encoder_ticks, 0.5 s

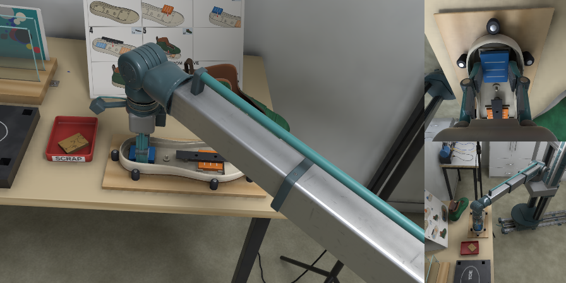R joints -38 95 213 220 0 -95 -42, 755 543 843, 0 0 -100, 98 -17 0, 41. Torso joints 502. Camera 117 595 1509, 68 -22 -69, -20 -97 12
1620,3129,213,220,2048,966,1566,41,502

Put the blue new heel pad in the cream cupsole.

1620,3123,213,219,2048,972,1566,51,502
